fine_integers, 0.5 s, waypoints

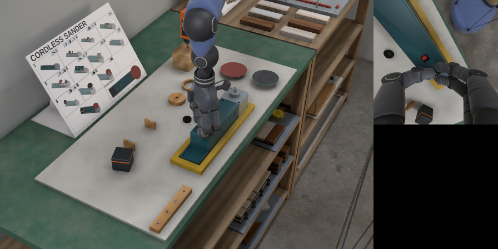R 639 -95 95, 0 0 -100, -56 83 0, 0, tips 0 -13 159, 15 8 159, -15 11 160. Base. Camera 438 1167 1158, 15 -76 -63, -98 -19 0
63858,-9453,9482,-9150,30047,-16,0,0,-1279,15873,1517,812,15946,-1517,1089,16043,0,0,0

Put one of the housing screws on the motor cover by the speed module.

63842,-9460,9412,-9152,30045,-12,0,0,-1075,15765,1517,822,15940,-1517,707,15889,-9,-8,-8
